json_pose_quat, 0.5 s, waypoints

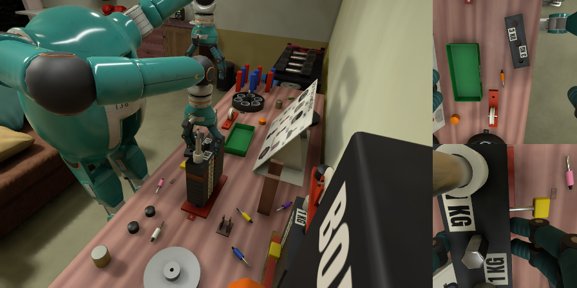R 438 -62 194, 1 -1 -100, -100 0 -1, 50, tips 0 -56 144, 12 10 144, -12 10 144. L 343 174 343, 1 -1 -100, -100 0 -1, 122, tips 0 70 146, 12 -70 147, -12 -69 146. Base. Camera 675 -569 623, -28 75 -60, 93 37 4
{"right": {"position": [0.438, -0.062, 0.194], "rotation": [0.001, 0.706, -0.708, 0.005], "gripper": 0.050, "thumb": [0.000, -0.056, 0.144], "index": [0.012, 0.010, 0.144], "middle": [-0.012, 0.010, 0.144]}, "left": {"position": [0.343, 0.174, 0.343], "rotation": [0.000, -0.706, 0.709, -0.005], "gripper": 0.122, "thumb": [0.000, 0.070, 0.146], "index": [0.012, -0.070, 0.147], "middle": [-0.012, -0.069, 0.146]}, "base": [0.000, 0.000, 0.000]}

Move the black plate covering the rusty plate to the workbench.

{"right": {"position": [0.438, -0.062, 0.204], "gripper": 0.035, "thumb": [0.000, -0.022, 0.142], "index": [0.012, -0.010, 0.134], "middle": [-0.012, -0.010, 0.133]}, "left": {"gripper": 0.123, "thumb": [0.000, 0.071, 0.145], "index": [0.012, -0.069, 0.147], "middle": [-0.012, -0.069, 0.147]}}
